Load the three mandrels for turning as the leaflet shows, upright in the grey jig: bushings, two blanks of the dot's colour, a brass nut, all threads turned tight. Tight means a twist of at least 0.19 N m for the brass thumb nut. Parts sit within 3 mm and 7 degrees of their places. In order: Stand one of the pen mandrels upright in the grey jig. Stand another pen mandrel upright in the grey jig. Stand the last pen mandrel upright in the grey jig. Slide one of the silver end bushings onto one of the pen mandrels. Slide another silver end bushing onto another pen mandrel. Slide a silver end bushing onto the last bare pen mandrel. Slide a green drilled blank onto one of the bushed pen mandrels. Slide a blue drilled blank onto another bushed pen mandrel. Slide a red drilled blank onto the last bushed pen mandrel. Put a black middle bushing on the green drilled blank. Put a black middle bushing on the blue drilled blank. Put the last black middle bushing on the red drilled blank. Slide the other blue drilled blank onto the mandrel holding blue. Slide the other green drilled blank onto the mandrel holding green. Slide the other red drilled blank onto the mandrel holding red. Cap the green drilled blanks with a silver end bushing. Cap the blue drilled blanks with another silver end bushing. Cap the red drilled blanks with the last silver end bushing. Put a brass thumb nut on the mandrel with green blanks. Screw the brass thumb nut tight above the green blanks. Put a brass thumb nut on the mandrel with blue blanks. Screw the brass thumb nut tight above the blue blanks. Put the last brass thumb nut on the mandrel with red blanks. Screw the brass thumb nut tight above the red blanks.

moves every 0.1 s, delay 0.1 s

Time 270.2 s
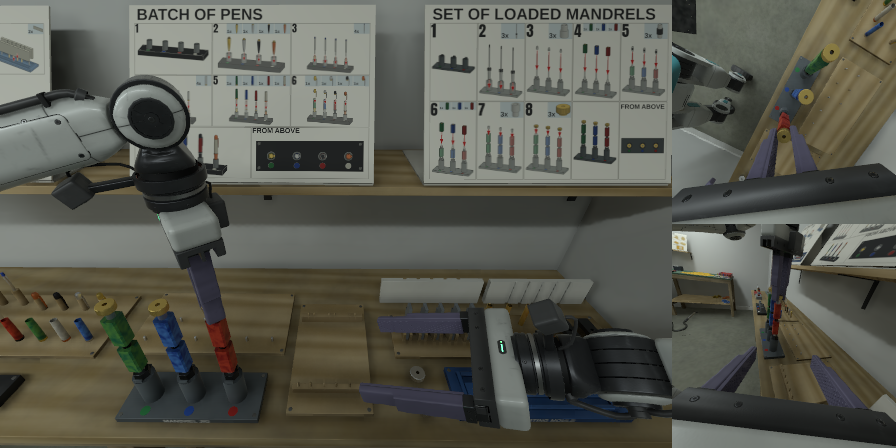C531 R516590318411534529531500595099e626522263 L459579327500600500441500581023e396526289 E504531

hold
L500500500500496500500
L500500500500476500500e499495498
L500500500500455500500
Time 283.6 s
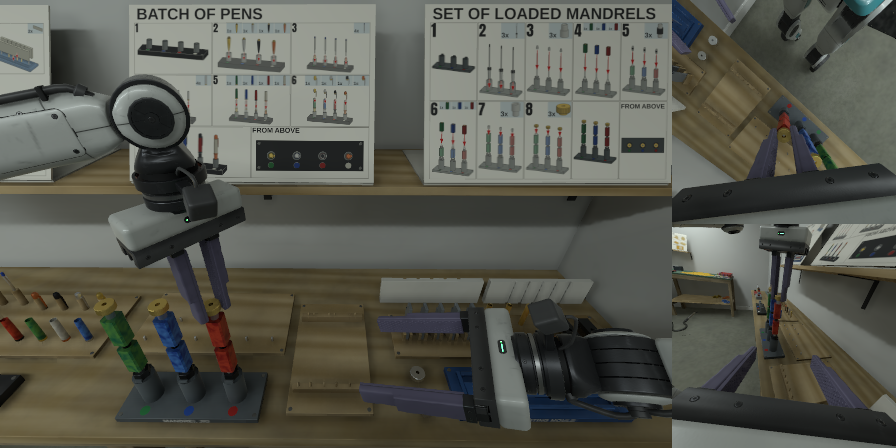C531 R516590318411534529531500595099e626522263 L459578327500600500428500431023e396522288 E504531

L500500500500557500500
L500500500500557500500e500504501
L500500500500558500500
L500500500500558500500
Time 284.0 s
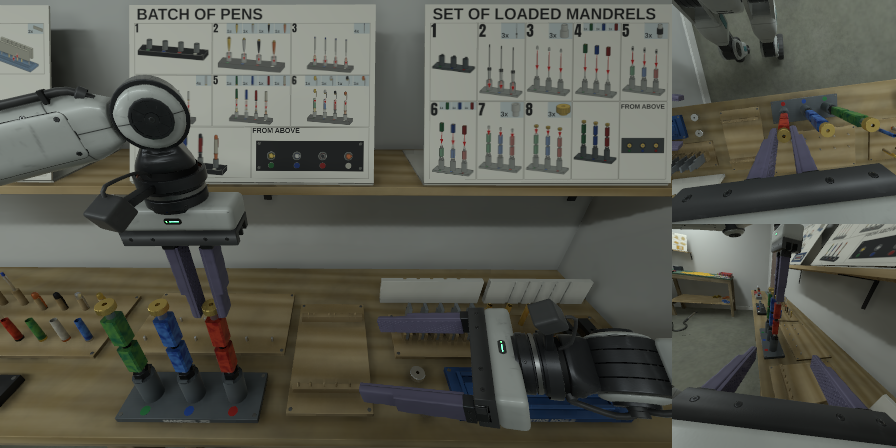C531 R516590318411534529531500595099e626522263 L459579327500600500400500510023e396524289 E504531

L500500500500557500500e500503501
L500500500500544500500
L500500500500521500500
hold
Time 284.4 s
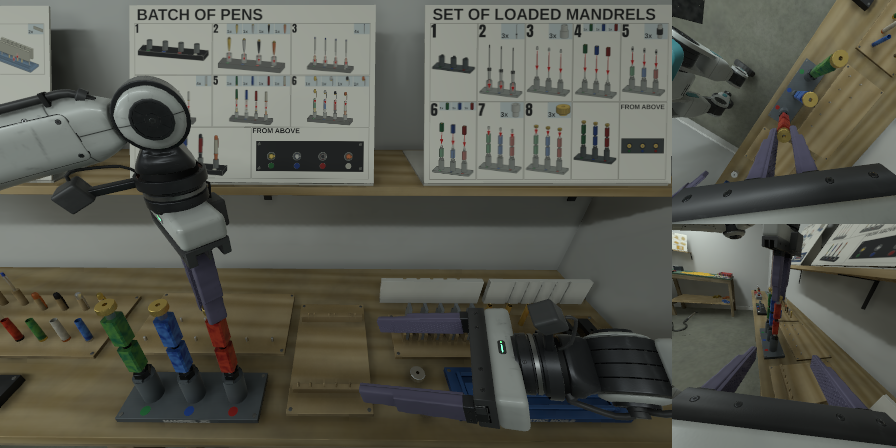C531 R516590318411534529531500595099e626523263 L459579327500600500437500578023e396525289 E504531

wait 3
L500501500
hold
hold
L500501500500500500510
hold
hold
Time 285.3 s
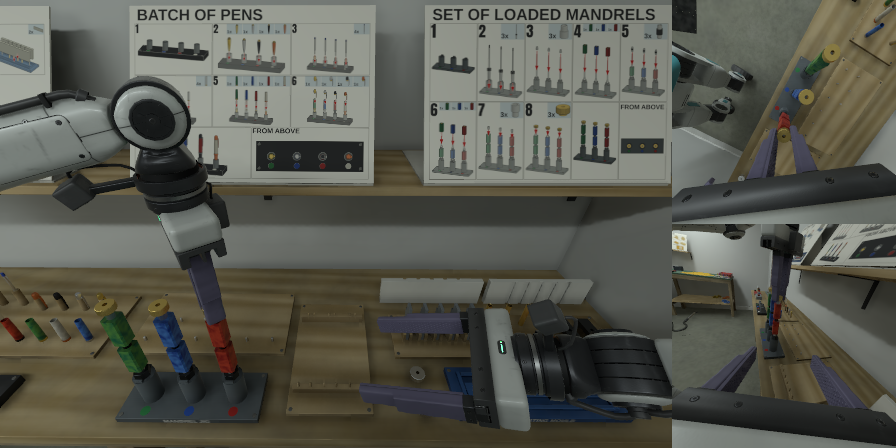C531 R516590318411534529531500595099e626523263 L459579327500600500440500580023e396526289 E504531

hold
L500500500500488500500
L500500500500465500500
L500500500500449500500e499495498
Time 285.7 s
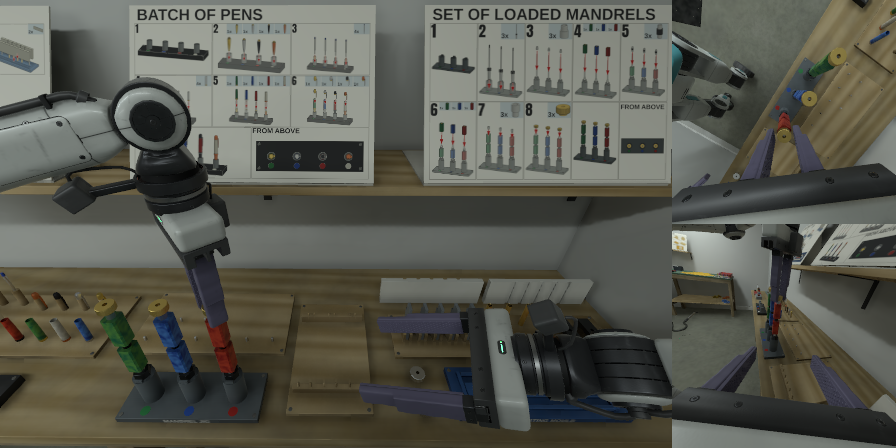C531 R516590318411534529531500595099e626523263 L459579327500600500435500576033e396526289 E504531

L500500500500444500500
L500499500501444500500
L500500500500444500500e500493498
L500500500500444500500
